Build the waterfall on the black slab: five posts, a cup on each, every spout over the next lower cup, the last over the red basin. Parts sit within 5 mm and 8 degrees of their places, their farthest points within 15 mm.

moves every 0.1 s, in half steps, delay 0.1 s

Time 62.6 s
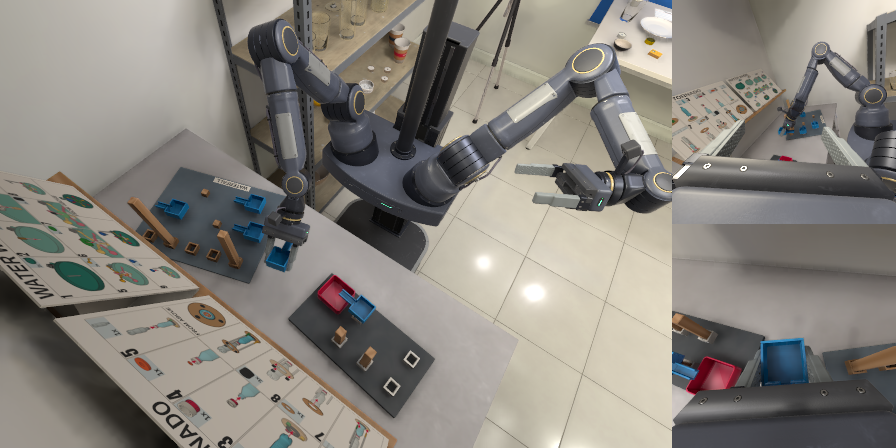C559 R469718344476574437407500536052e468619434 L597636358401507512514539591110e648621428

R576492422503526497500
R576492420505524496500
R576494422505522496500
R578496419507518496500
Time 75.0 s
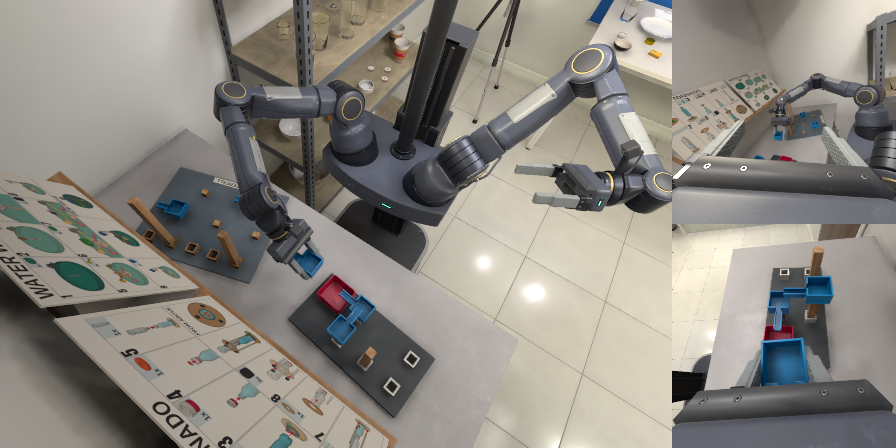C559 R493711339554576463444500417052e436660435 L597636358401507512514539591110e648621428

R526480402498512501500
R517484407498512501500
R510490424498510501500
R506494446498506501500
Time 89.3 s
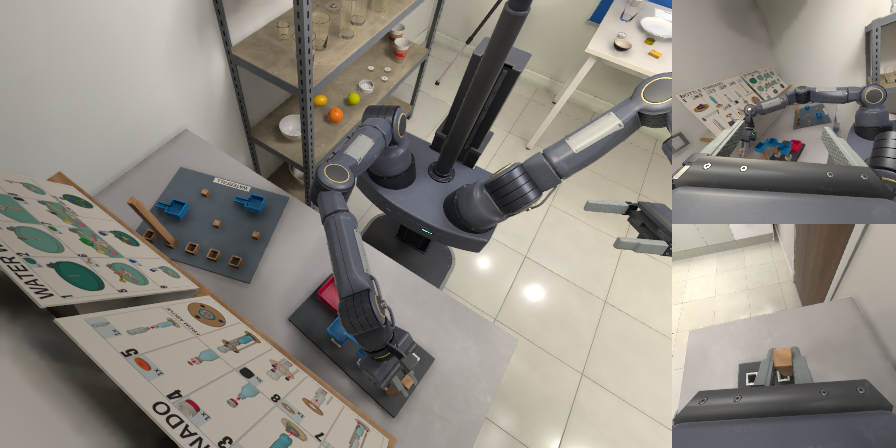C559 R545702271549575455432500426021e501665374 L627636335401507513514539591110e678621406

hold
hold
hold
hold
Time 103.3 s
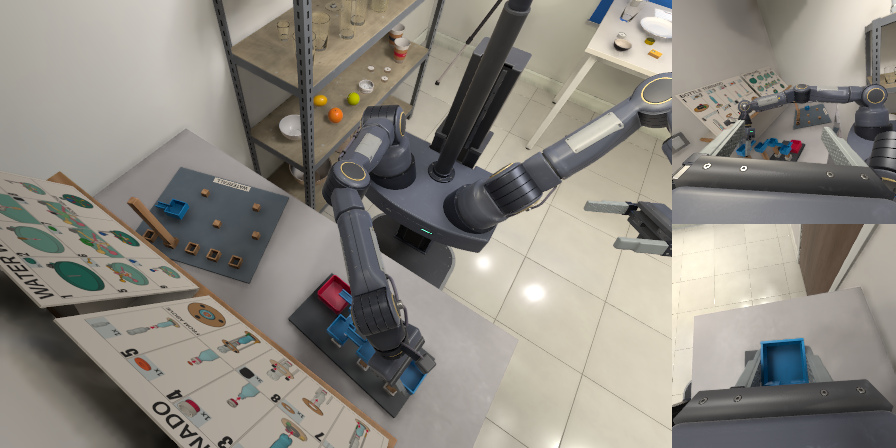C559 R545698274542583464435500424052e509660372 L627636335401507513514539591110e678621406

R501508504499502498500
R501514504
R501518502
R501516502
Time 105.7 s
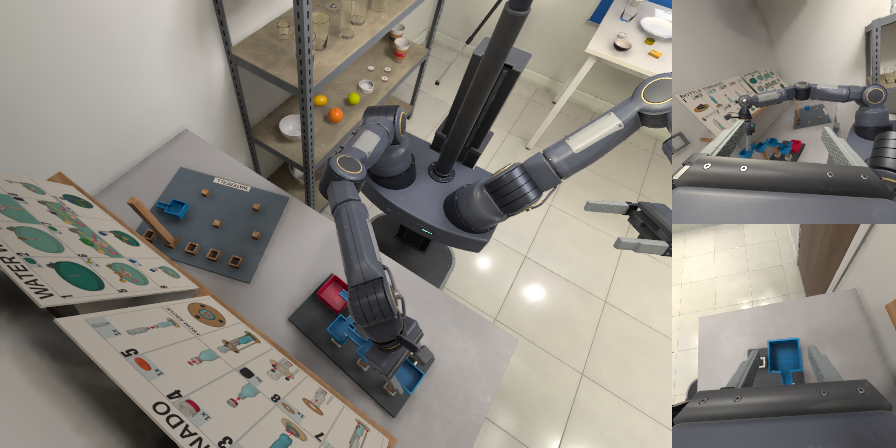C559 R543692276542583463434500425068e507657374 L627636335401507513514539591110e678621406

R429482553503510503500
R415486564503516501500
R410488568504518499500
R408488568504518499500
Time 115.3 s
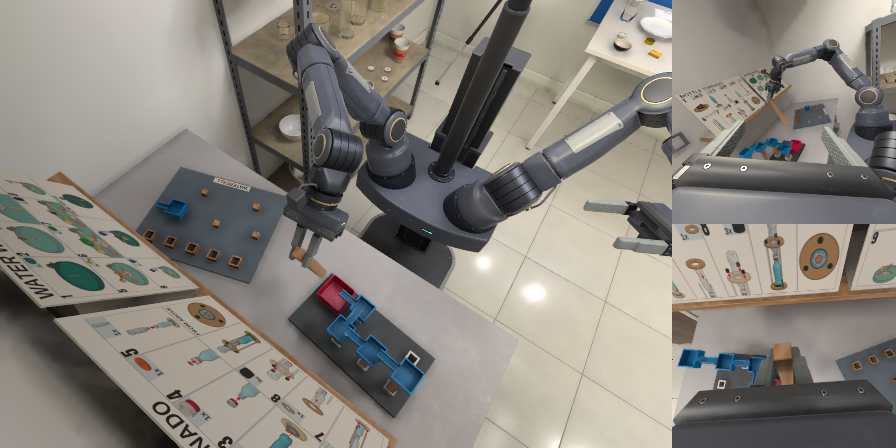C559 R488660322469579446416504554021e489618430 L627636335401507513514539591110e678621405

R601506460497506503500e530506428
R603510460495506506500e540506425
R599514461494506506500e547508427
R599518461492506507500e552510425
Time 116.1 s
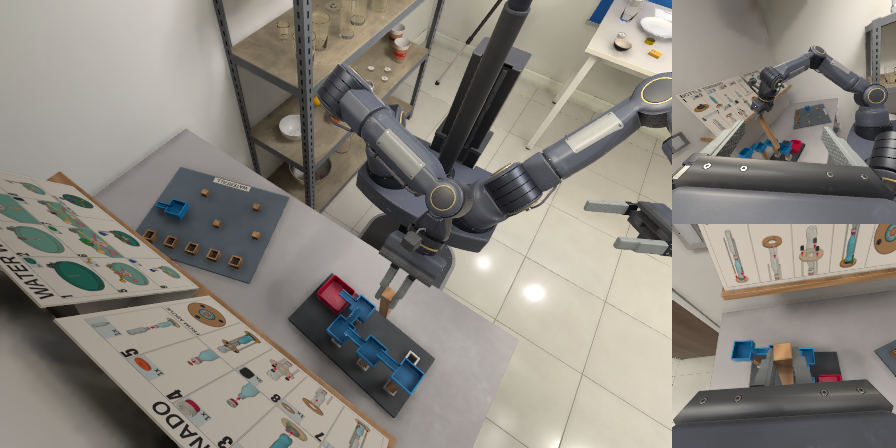C559 R531667304458571444421502561021e508621400 L627636335401507513514539591110e678621405

R584554461490504509500
R572560463488504510500
R565568465488504510500
R550568472490504509500
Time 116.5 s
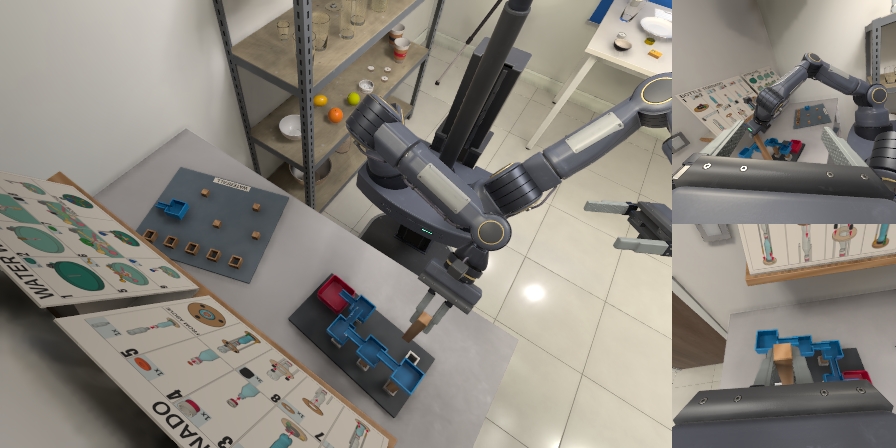C559 R548678295451564441423500564021e523628386 L627636335401507513514539591110e678621405

R532556482492502507500
R515538489493500504500
R505520496
hold
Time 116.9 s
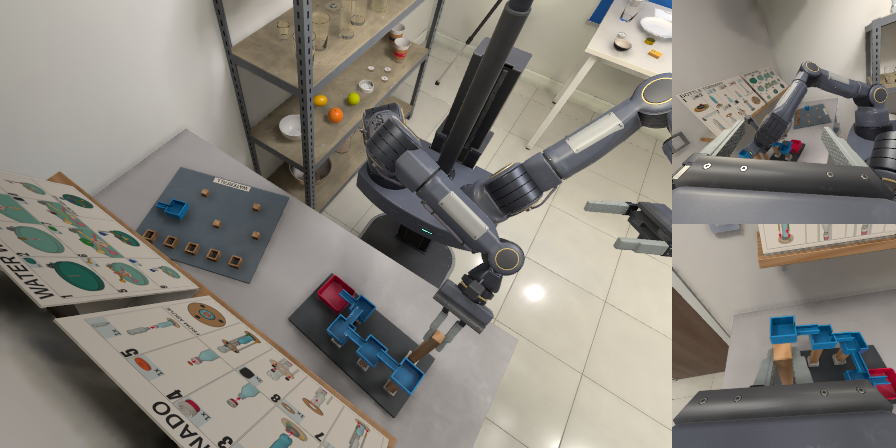C559 R556690290447558438424500565021e532635379 L627636335401507513514539591110e678621406

hold
hold
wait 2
R497498505
hold
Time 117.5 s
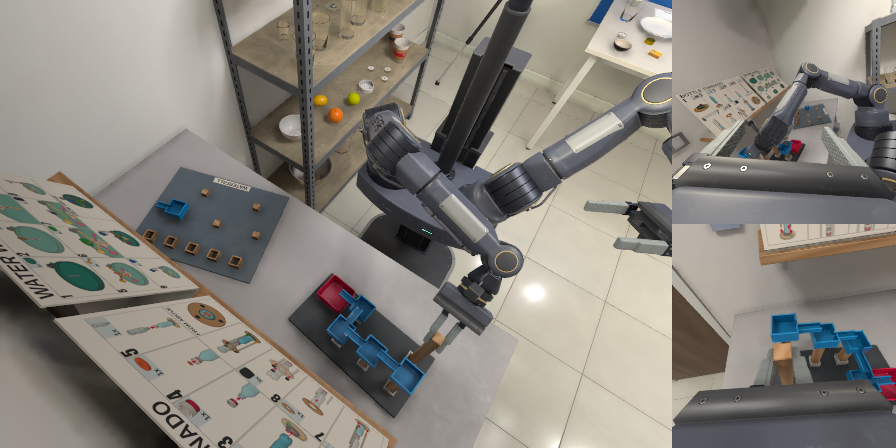C559 R556691290447558438424500565021e533636378 L627636335401507513514539591110e678621406

R497498505
hold
hold
R501508504501500502500
R501516504
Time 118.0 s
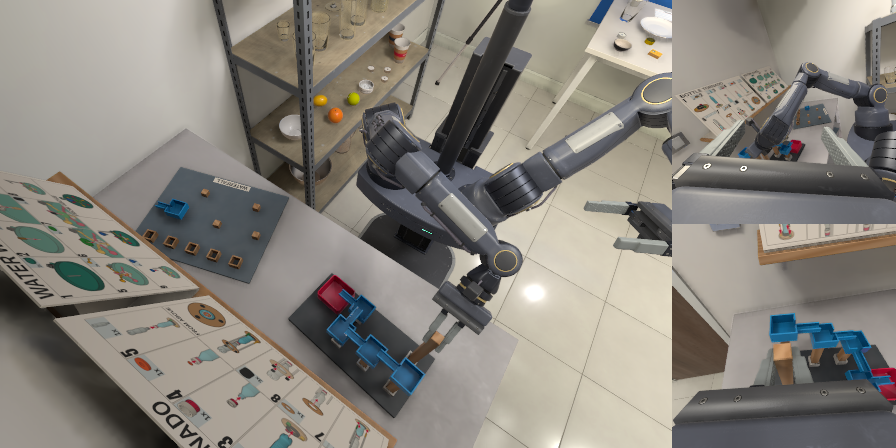C559 R556691290447558438424500565021e532635378 L627636335401507513514539591110e678621406

R501520504
R501520502
R499524503
R499530504
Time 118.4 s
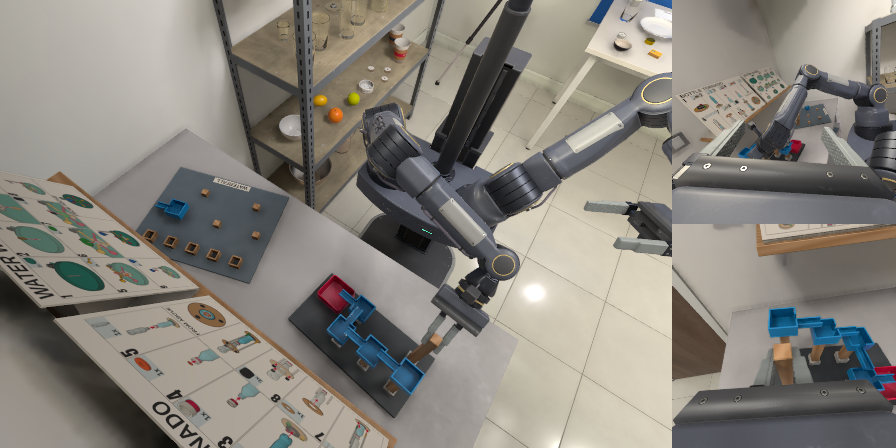C559 R556696290446557438424500565021e533637377 L627636335401507513514539591110e678621406

R499534504
R499538503
R498526501
R499516503
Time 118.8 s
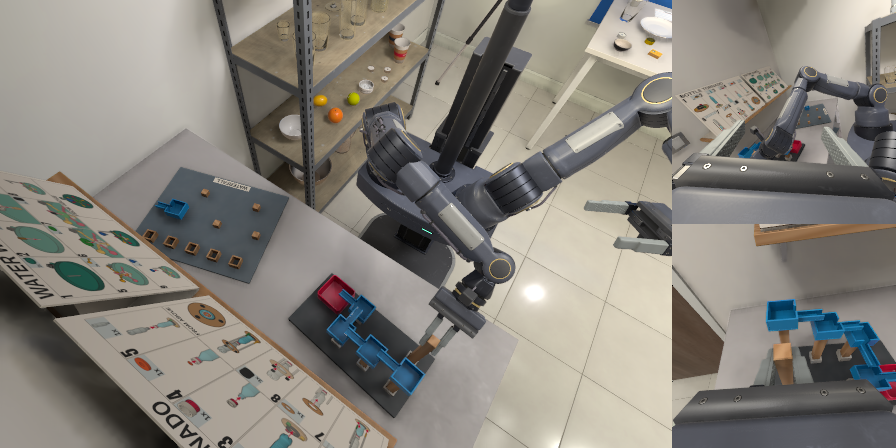C559 R556700290446556438424500565021e533639376 L627636336401507513514539591110e678621406

hold
hold
R499510503
R499504503504500499517
R499502503
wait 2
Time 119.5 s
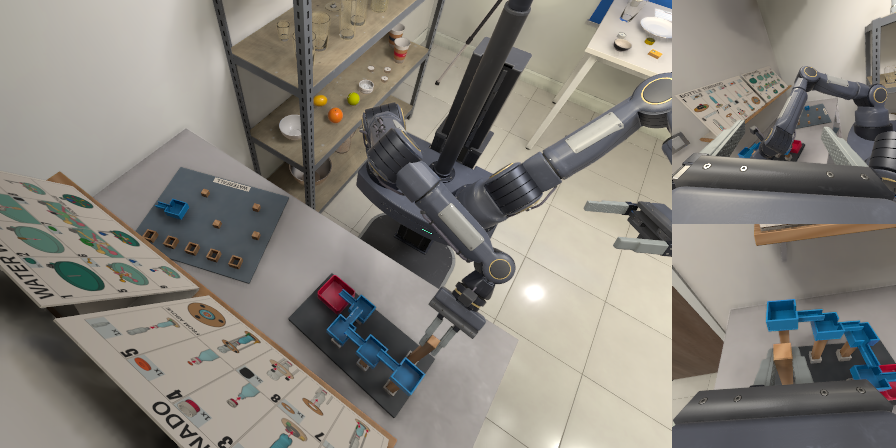C559 R556700290446557438424499565021e533639376 L627636335401507513514539591110e678621405

hold
hold
R501494504
R510484514
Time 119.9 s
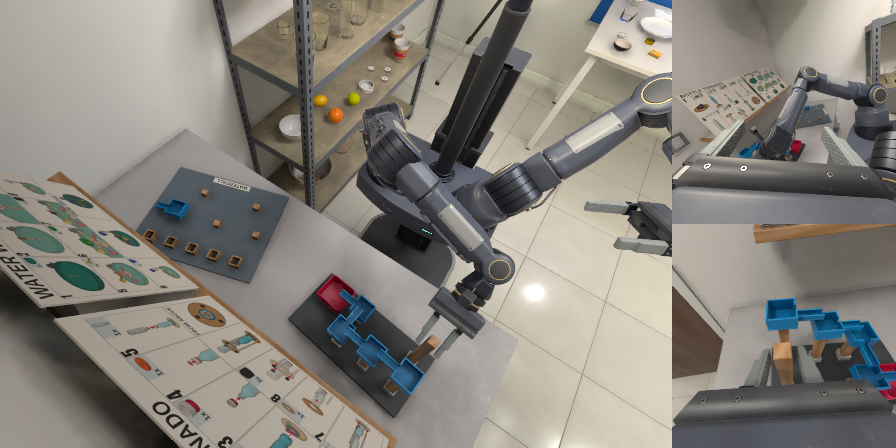C559 R556701290446557438424499565038e533639376 L627636335401507513514539591110e678621406

R520470525
R527460533
R524456537
R511464534
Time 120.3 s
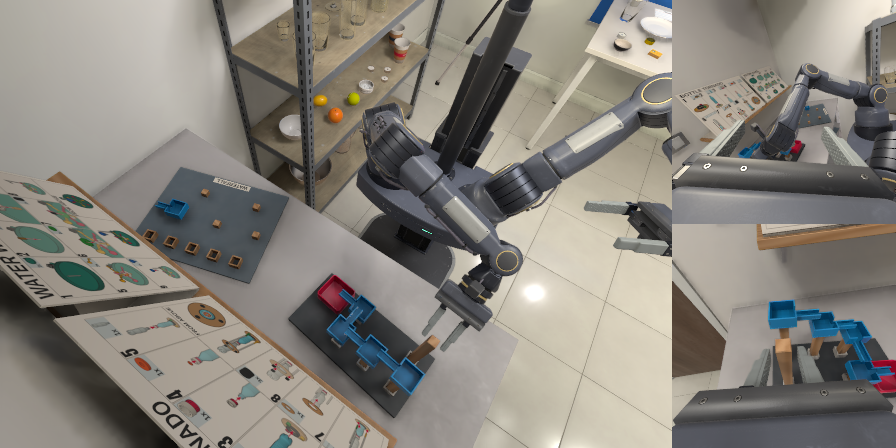C559 R560696294446558438424499565038e534636378 L627636335401507513514539591110e678621406

R493474538500502500539
R464484547e462476524
R437488559500504500500
R416492566500508500500
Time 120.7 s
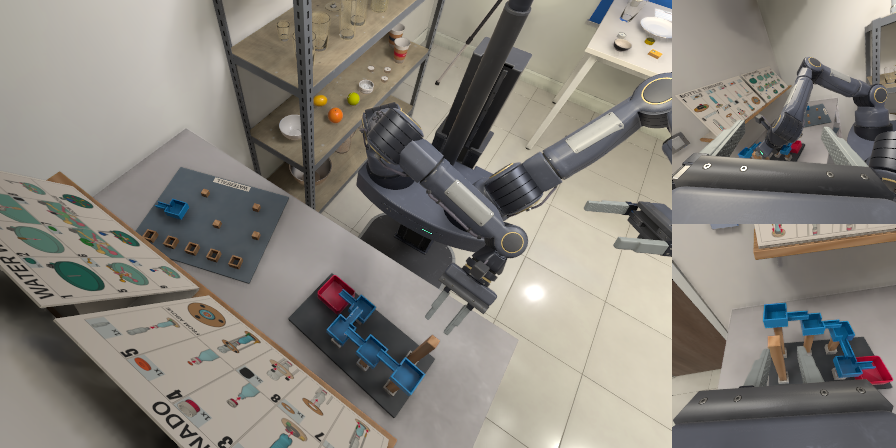C559 R559690302446557439425499566038e531630383 L627636335401507513514539591110e678621406

R408498568501514497500
R406504567503516497500
R403506566503516497500
R401508566501518497500
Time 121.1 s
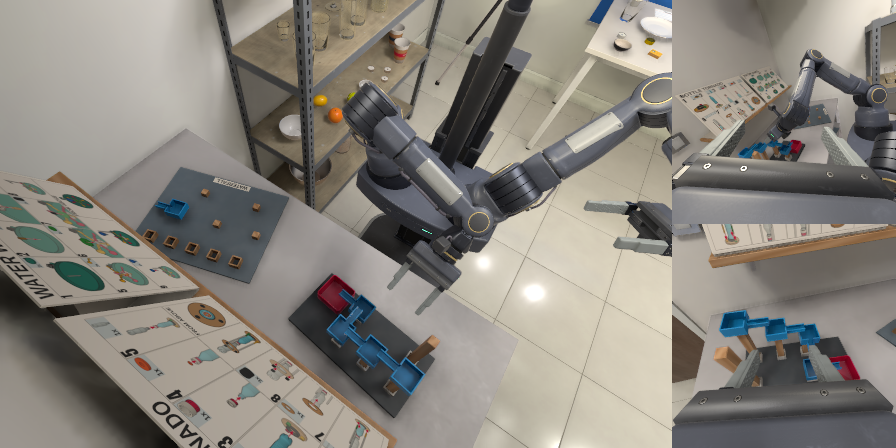C559 R540689316442559443430500571077e518623393 L627636335401507513514539591110e678621405

R402510564501518497500
R402510564504518499500e451486551
R402512562504518499500
R401514560503520497500
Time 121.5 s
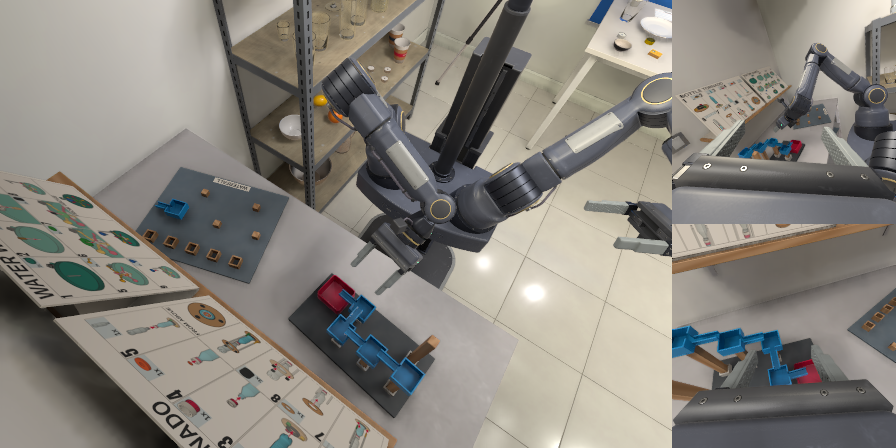C559 R519692329436560452439500579077e507619405 L627636335401507513514539591110e678621405

R399514560501520497500
R400514562501520497500
R400516562501520497500
R403518557501518496500
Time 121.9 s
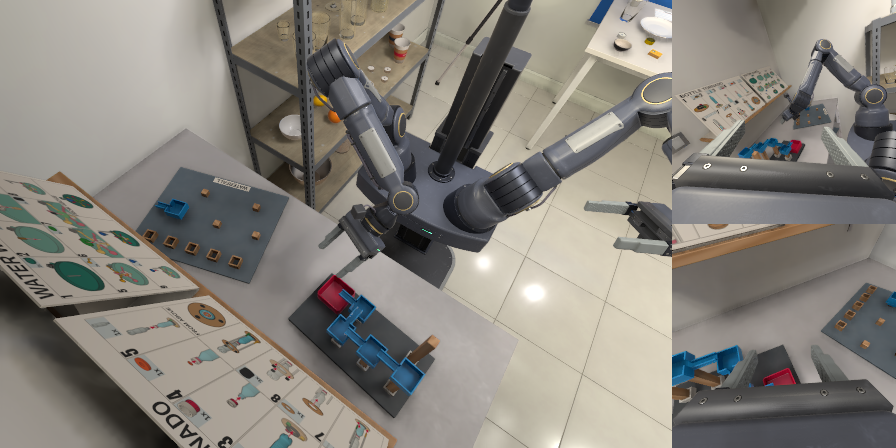C559 R498695341432562462451499587077e499616416 L627636335401507513514539591110e678621405

R401520558501518496500
R401520558503520497500
R401520558503520497500e479502540
R404520557501520497500e478504538
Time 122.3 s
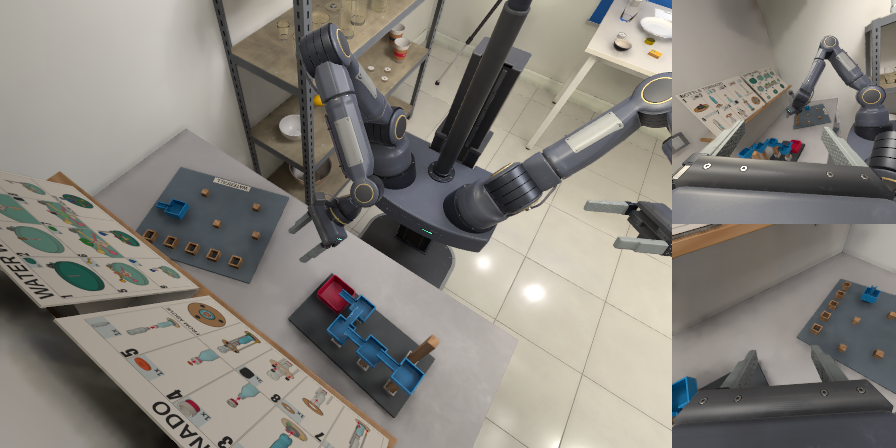C559 R477699353429565473464499593077e495615427 L627636335401507513514539591110e678621405

R401522558501520496500
R402524555501520496500
R400524556499520498500
R403524557499520498500
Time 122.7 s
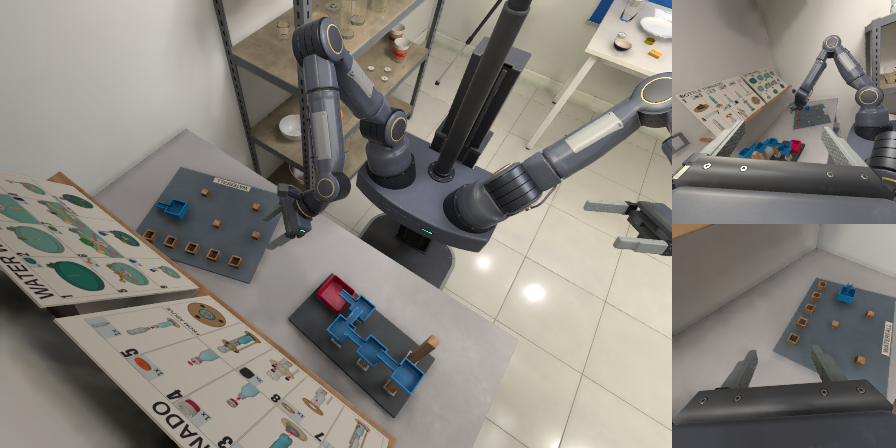C559 R457704364428567484477499597077e491616434 L627636335401507513514539591110e678621405

R404524555501520497500
R406526554501520496500
R404530555501520496500
R405530552499518498500
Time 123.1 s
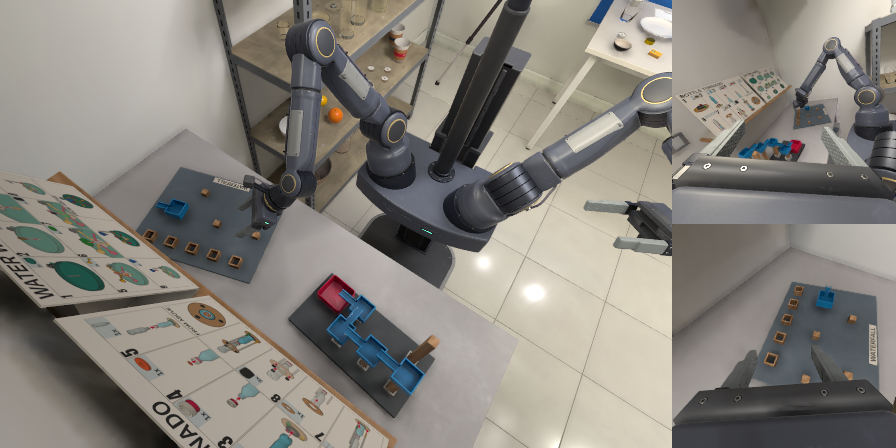C559 R436710376428569495492499600077e487618438 L627636335401507513514539591110e678621405

R403532553499518498500
R403532553499518496500
R403532553499518496500e462538505
R407534552499518498500e459542504
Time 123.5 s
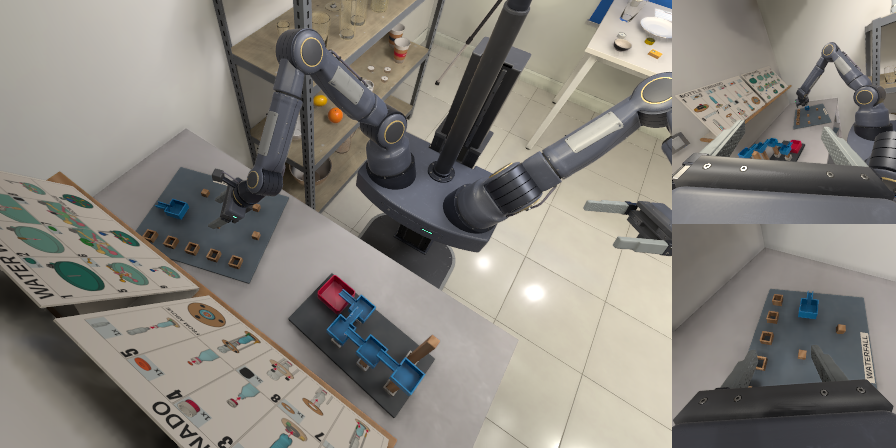C559 R416716387429571504505500600077e481624438 L627636335401507513514539591110e678621405

R407538552499518498500
R408538549499516498500
R410540547499514498500
R415542543499514498500
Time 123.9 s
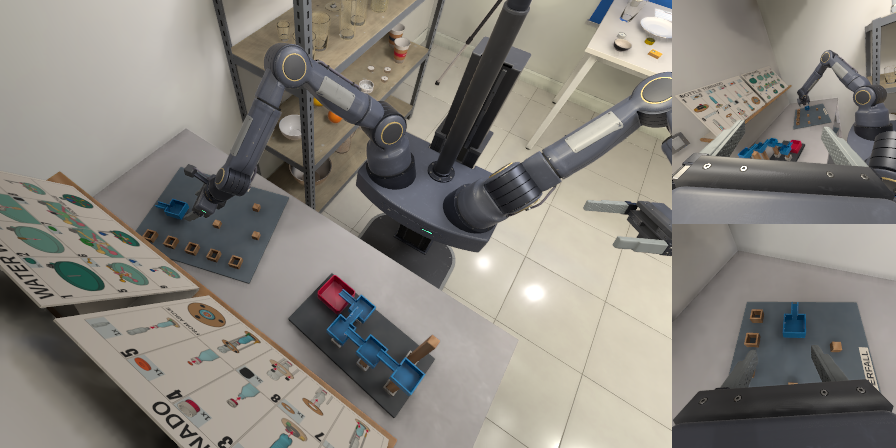C559 R396725397432572513518500598077e472633438 L627636335401507513514539591110e678621405

R423544541499514498500
R446536529499510498500
R466526519500506500500
R486512509
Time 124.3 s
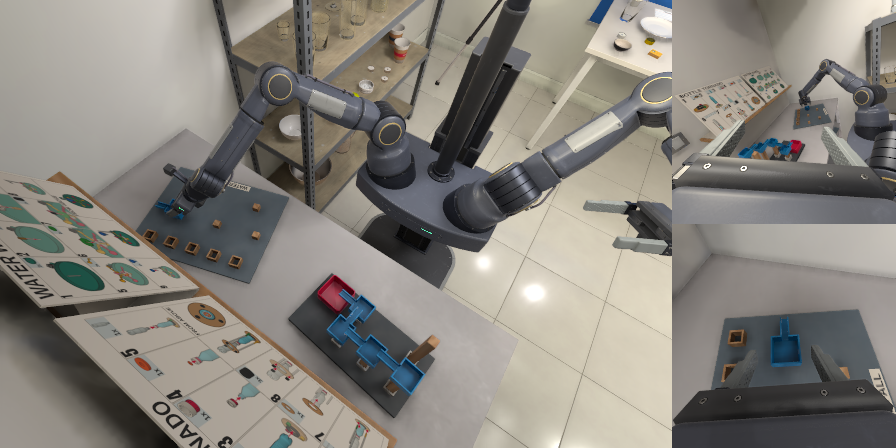C559 R380734405435574519527499596077e465645437 L627636336401507513514539591110e678621405

R497504503
hold
hold
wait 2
R504496499
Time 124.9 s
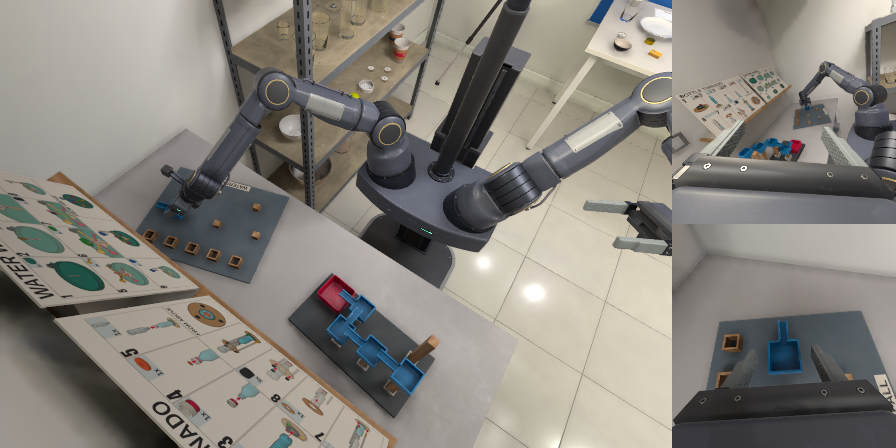C559 R378736406435573520528499596077e464647437 L627636336401507513514539591110e678621405

hold
hold
hold
R497514503
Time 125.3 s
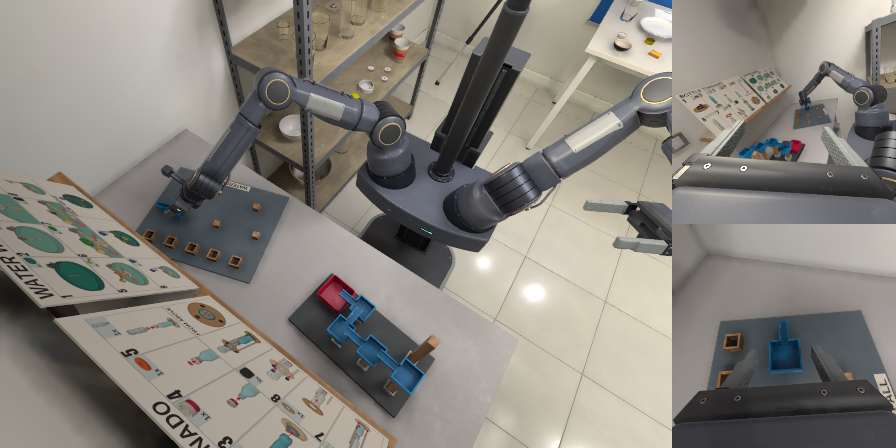C559 R378735406435573520528499596077e464647437 L627636336401507513514539591110e678621405

R491530505
R487542506497500499500
R485542505
R489538504
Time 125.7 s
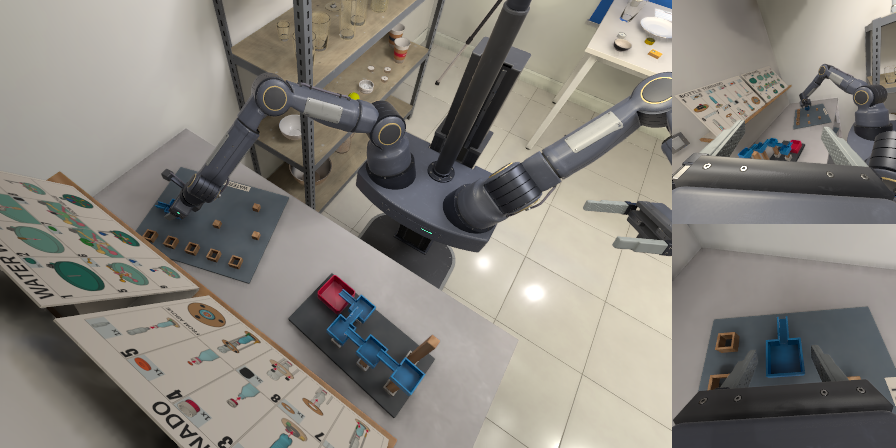C559 R376742407435574519528500596077e462651436 L627636335401507513514539591110e678621405

R491530505
R495516504
hold
hold
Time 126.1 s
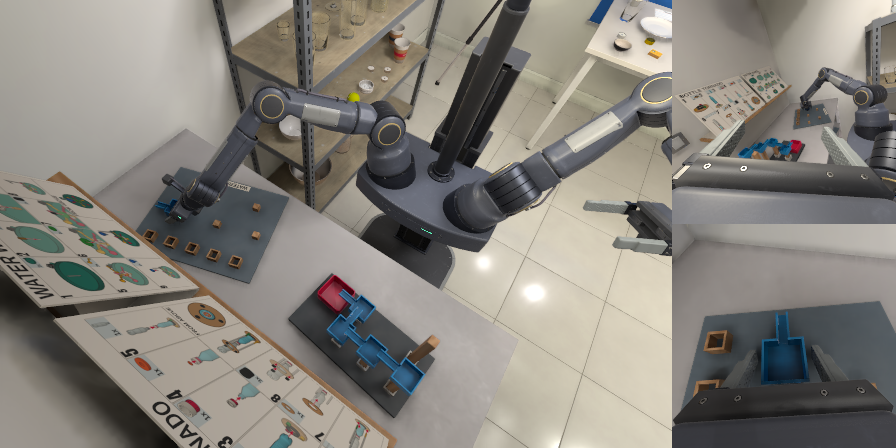C559 R374748407435574519528500596077e460657435 L627636336401507513514539591110e678621405

R503498501500502500460
R503498501500502500460
R502498499500500500460
R501498502500498500460
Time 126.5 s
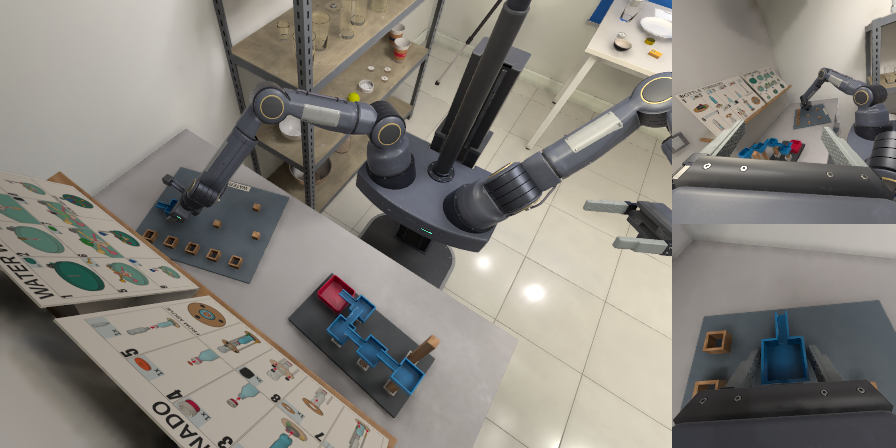C559 R374748407436574520529500596062e460657435 L627636335401507513514539591110e678621405

R501498502498500501460
R501498502498500501490
R502494499500500500490
R503480501500500500490
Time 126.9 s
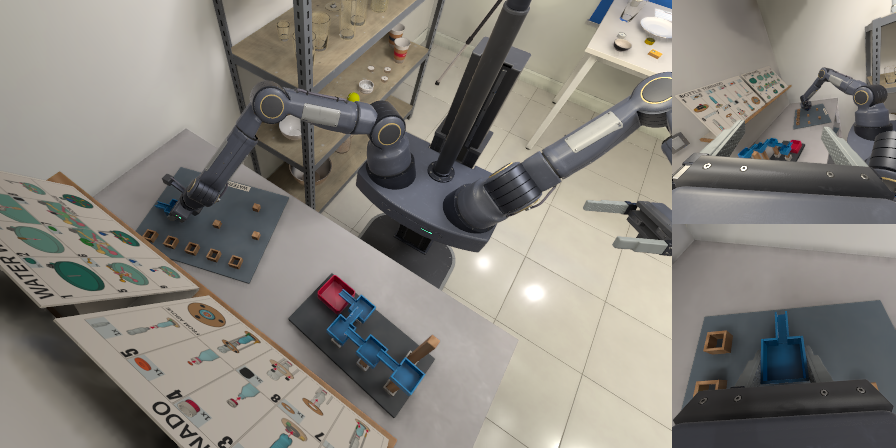C559 R374748407435574519529501596052e460657435 L627636336401507513514539591110e678621405

R502466499
R511458495500498500500
R525456486500494500500
R546450471500492500500
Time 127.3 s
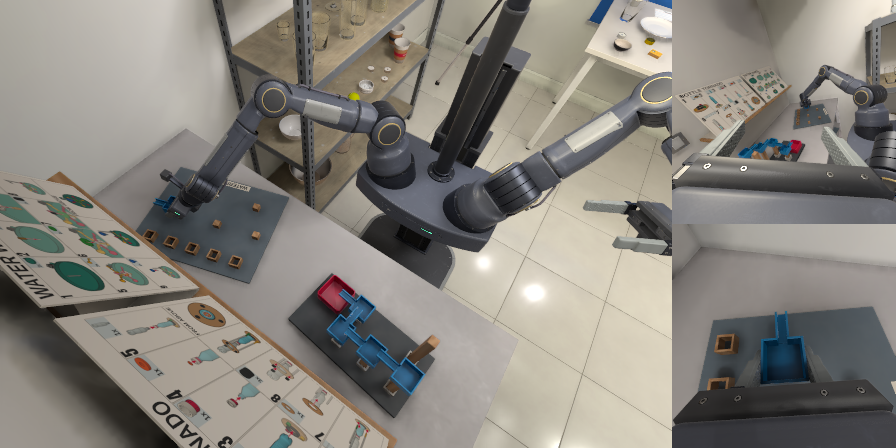C559 R375741406435574518528501596052e461653436 L627636336401507513514539591110e678621405

R565444459500488500500
R580442448500486500500
R584446447500486500500
R587450444500486500500
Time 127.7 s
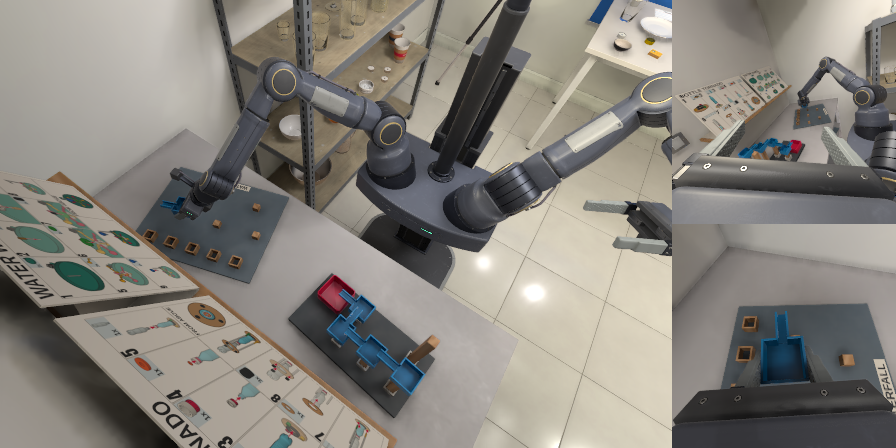C559 R389730397434574512519501598052e467640437 L627636336401507513514539591110e678621405

R589452443502484499500
R589456443502484499500
R591456443500484500500
R591460443499484498500e528468502
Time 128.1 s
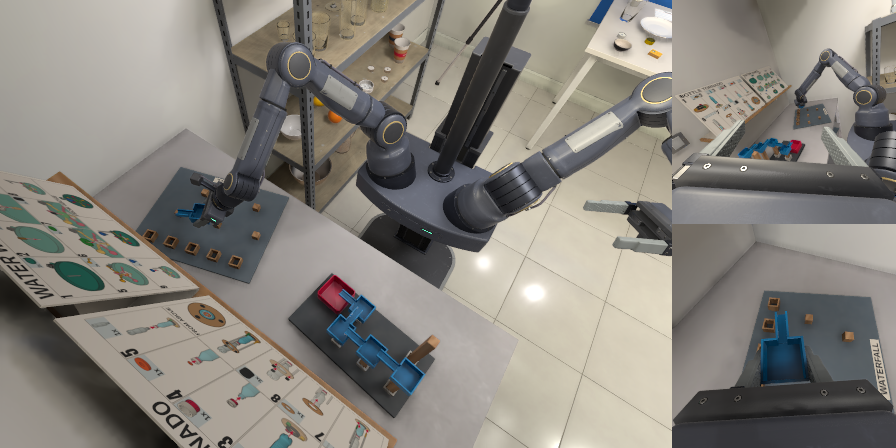C559 R408720385432574505508500600052e475629436 L627636335401507513514539591110e678621405

R592460440499482498500
R591464443500482500500
R592464440500482500500
R594466439500482500500
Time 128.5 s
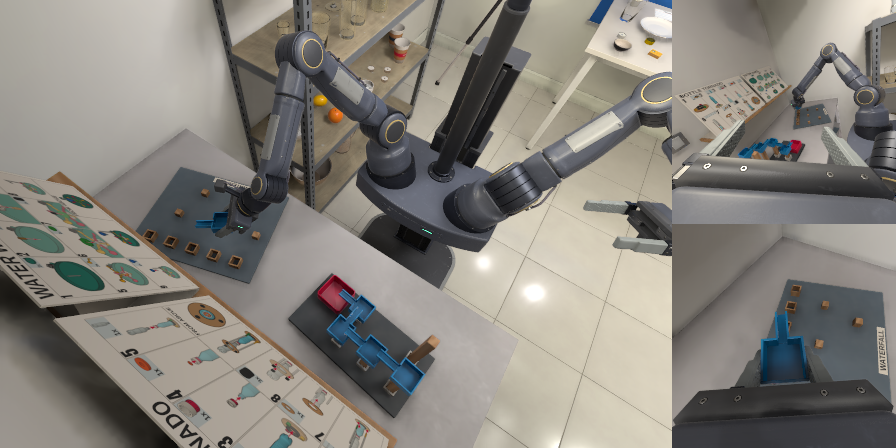C559 R427712372432574496494500600052e482623436 L627636335401507513514539591110e678621405

R592468440499482498500
R593468442499482498500
R594468439500482500500
R594470439500482500500
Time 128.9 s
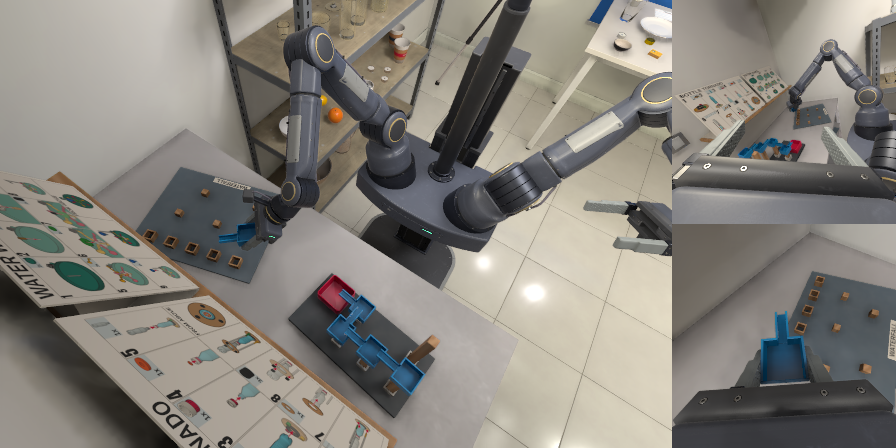C559 R447705359434574487481500598052e487619432 L627636335401507513514539591110e678621405

R592472440500482500500
R593472442500482500500e512500471
R596472439500480500500
R594474439499480498500
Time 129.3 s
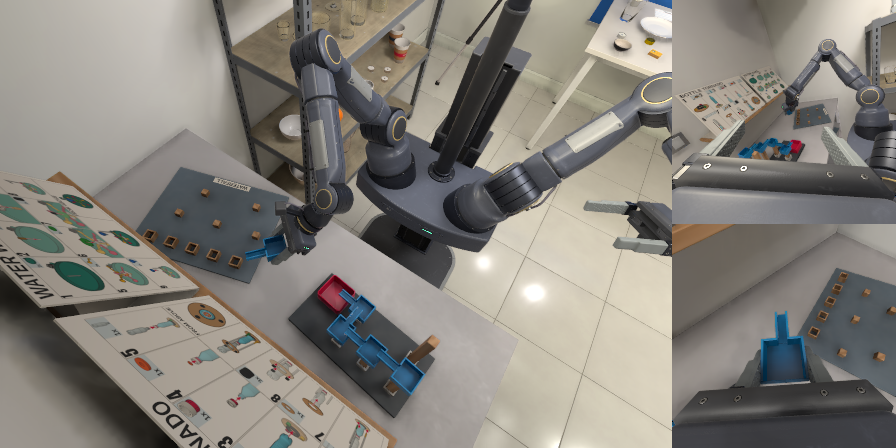C559 R467700346436574479468500595052e491618427 L627636335401507513514539591110e678621405

R594474439499482498500
R595476441500482500500
R598476438498482501500
R595478441498482501500
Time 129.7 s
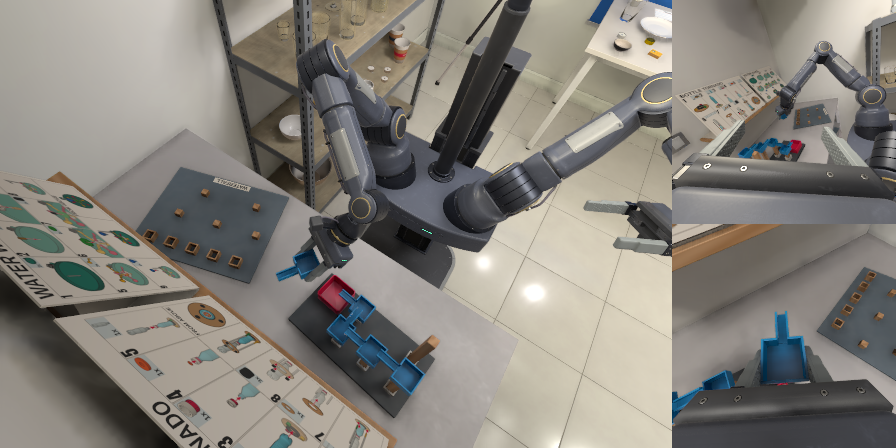C559 R488694333440574470456500590052e495618418 L627636335401507513514539591110e678621405

R595478441500482500500
R595478441500482500500
R596480439500482500500e530518442
R597482441500482500500
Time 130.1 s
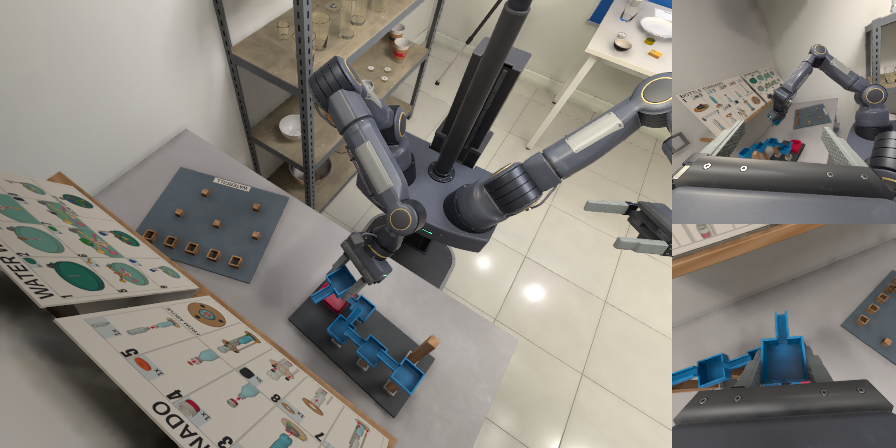C559 R508690320444574463445500583052e501620407 L627636335401507513514539591110e678621405

R599482440499482498500
R595484441497484499500
R597486441498484501500
R599488440498484501500
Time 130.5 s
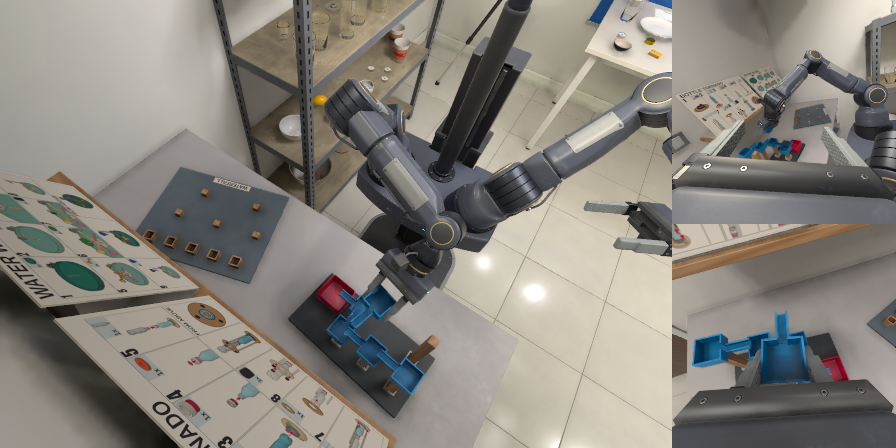C559 R528687307449574456435500576052e510624394 L627636335401507513514539591110e678621405

R597490441498484501500
R592494444500486500500
R583498449500486500500
R563504462497490499500
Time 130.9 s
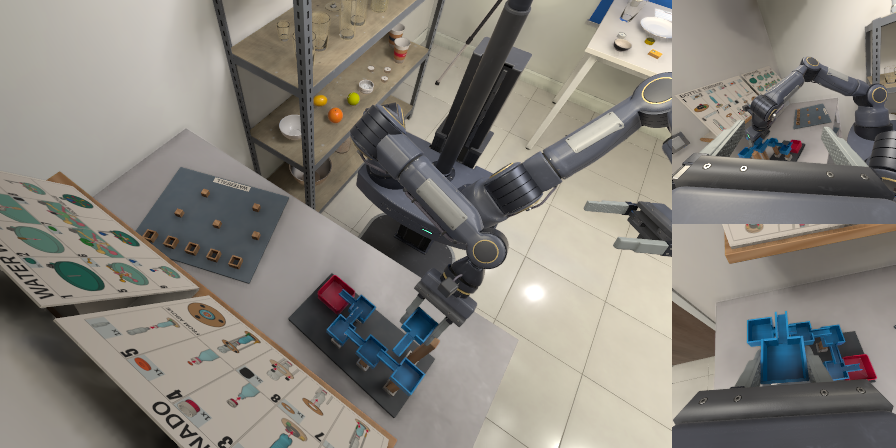C559 R548686294454574452427499569052e524630384 L627636335401507513514539591110e678621405

R539508477497494499500
R517504493
R504500499500498500500
R499498503
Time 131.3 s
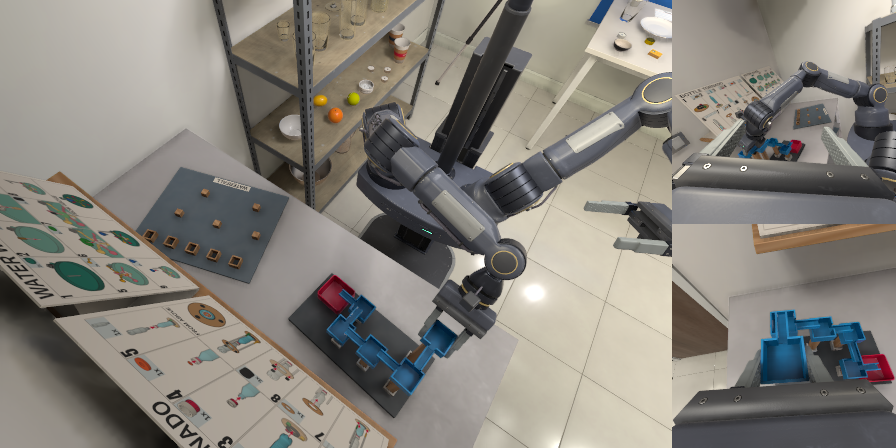C559 R556687290456574449425500566052e531635379 L627636335401507513514539591110e678621406

hold
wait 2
R497498505
hold
R497498505
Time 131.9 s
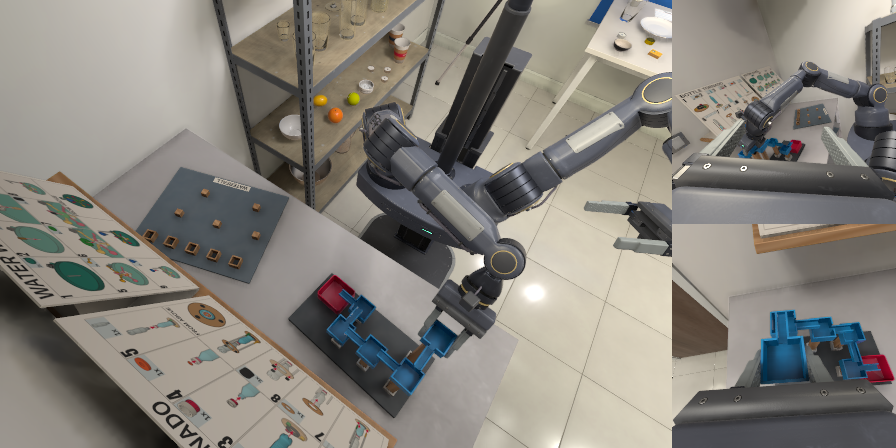C559 R556687290456574449424500566052e531634379 L627636335401507513514539591110e678621405

hold
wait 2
R501506504
R501514504498500501500
R501516504
